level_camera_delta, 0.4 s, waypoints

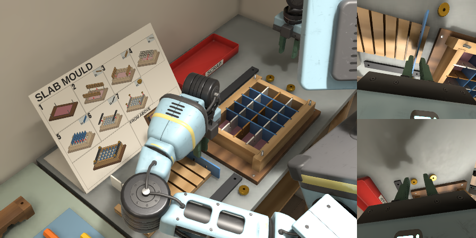R 335 872 1193, 0 100 -1, 76 0 -65, 36. L 36 892 792, 1 100 0, 65 0 76, 17. Base. Camera 971, -2 70 71, 100 2 0

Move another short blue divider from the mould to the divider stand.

R500500500 L553467535500500500500 B500500500
